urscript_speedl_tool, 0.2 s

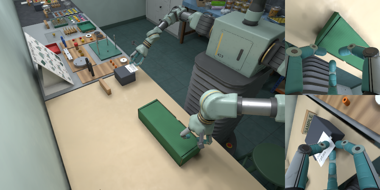R -85 724 1021, -63 67 -39, 57 74 35, 16, tips 0 -17 146, 14 8 147, -14 8 147. L 202 645 383, -8 99 11, -97 -5 -26, 30, tips 0 24 133, 20 -11 132, -20 -11 133. Base. Camera 805, -1 72 70, 100 2 0

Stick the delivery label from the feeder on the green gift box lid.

speedl(in_tool([-0.001, -0.007, -0.003, 0.00, 0.00, 0.00]), a=5) # right
rq_move(242) # right
set_thumb([0.000, 0.013, 0.000]) # right
set_index([-0.013, -0.009, 0.000]) # right
set_middle([0.013, -0.008, 0.000]) # right
speedl(in_tool([0.000, 0.000, 0.000, 0.00, 0.00, 0.00]), a=5) # left
rq_move(200) # left
set_thumb([0.000, 0.000, 0.000]) # left
set_index([0.000, 0.000, 0.000]) # left
set_middle([0.000, 0.000, 0.000]) # left
set_base([0.000, 0.000, 0.00])
